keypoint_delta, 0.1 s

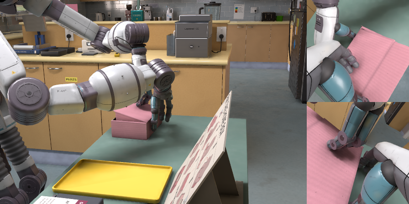R 15 448 1362, -10 99 5, 34 -2 94, 98, tips 21 -2 153, 30 118 155, 6 117 154. L -93 358 1447, -37 89 27, -62 -45 64, 78, tips 21 -10 153, 30 -111 154, 6 -106 154. Base. Camera 1269, 0 26 97, 100 2 0

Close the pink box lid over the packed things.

R500500500502500505499500496t500500500i499500500m500500500 L494500494476499492532511484t500512500i501480497m500489500 B500500500
